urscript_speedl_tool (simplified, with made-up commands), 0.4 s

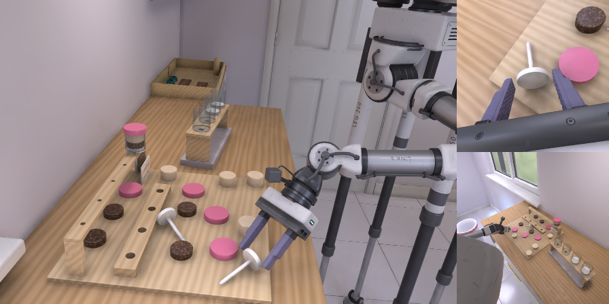R 88 472 576, -56 70 -45, -63 0 78, 54. Base. Camera 515, 3 42 91, 100 -7 0

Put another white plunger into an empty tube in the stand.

speedl(in_tool([-0.008, 0.000, 0.008, 0.00, 0.00, 0.00]), a=5)
rq_move(129)
set_base([0.000, 0.000, 0.000])
